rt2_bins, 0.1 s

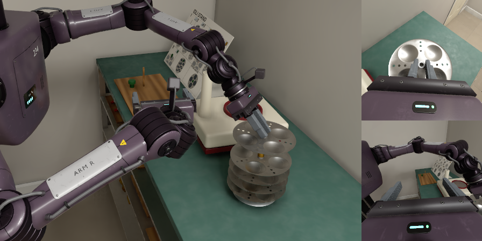R 472 -51 368, -26 96 -9, 96 27 2, 110. L 750 64 218, 63 -31 -72, -44 -90 1, 18. Base. Camera 575 -922 837, -5 85 -52, 100 8 4

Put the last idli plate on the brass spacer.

0 128 128 128 128 128 128 0 128 128 125 128 128 128 255 128 128 128
